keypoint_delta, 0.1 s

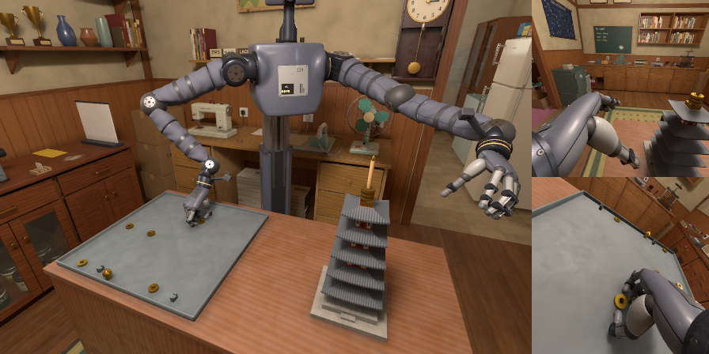R -253 579 830, 6 100 -4, -55 0 -83, 22, tips 16 21 106, 17 72 107, 6 44 74, -10 41 66, -21 39 59. L 419 286 490, -67 71 -21, -1 28 96, 96, tips 15 12 123, 21 -106 124, 4 -106 125, -13 -107 122, -28 -104 102. Base. Camera 580, -1 42 91, 100 1 0

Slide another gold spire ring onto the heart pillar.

R500501500498500497503500504t501504500i501496500m500500500l500500500 L500500500 B500500500
